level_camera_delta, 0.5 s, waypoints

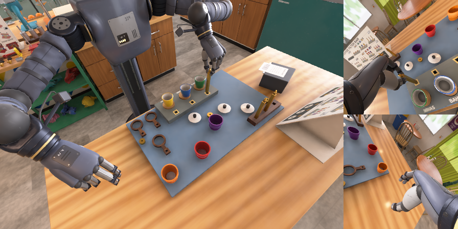R -225 396 140, 0 100 1, 93 0 -38, 71, tips 15 4 124, 24 90 126, 6 90 125, -10 40 66, -21 39 60. L 120 425 561, 0 100 0, -57 0 82, 0, tips 17 -37 124, 17 -57 126, 7 -45 63, -11 -43 56, -22 -42 51. Base. Camera 589, -8 78 62, 99 10 0

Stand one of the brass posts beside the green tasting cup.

R499499500499500500501t500499500i500500500m500500500r500500500l500500500 L500502504496502497501t503473488i505528486m500501501r500500500l501501500 B500500500
